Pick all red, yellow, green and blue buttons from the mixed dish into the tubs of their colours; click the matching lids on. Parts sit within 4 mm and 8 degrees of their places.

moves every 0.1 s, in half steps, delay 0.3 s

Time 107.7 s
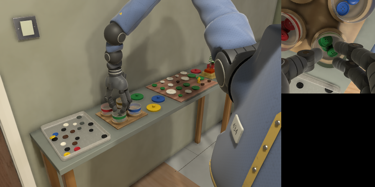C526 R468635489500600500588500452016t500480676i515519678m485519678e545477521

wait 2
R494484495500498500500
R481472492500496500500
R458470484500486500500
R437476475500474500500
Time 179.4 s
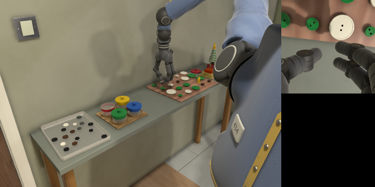C526 R531627564500600499569500427020t500478676i515521678m485520678e612479519

R567498587503526500500
R567498587502524499500
R566498588502524499500
R564500587502526499500
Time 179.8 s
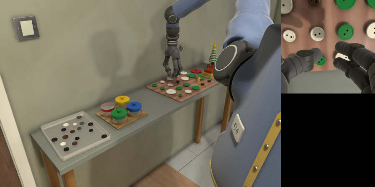C526 R545627583499600500553500415020t500478676i515521678m485520678e615481519

R566500586502526499500e495538526
R566502586502526499500
R567502587502526499500
R564502587502526499500
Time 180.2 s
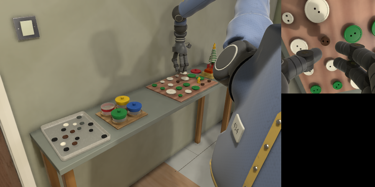C526 R557627600500600499539500408020t500478676i515521678m485520678e615484521

R564504587502526499500
R564506587503526498500
R564510587503524498500
R563512585503524500500
